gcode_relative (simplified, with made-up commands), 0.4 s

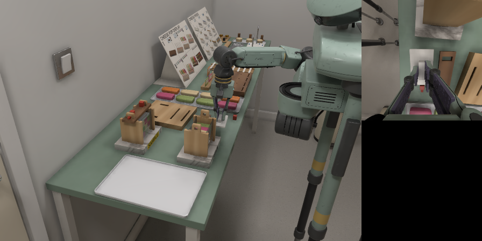R 501 -157 76, 1 0 -100, 100 8 1, 13. Base. Camera 287 972 694, 28 -83 -49, -95 -32 0

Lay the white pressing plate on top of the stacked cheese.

G91 G1 X7.9 Y33.1 Z84.7 A0.2 B0.1 C-1.0 S8.0
